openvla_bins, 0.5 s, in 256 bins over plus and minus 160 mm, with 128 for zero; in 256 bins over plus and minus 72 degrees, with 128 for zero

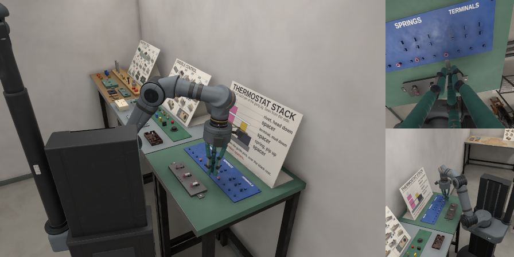R 74 163 1062, -8 90 43, 85 29 -44, 14. Base. Camera 713, -1 -88 -48

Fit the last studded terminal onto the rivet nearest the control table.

58 110 164 123 124 136 0 128 128 128
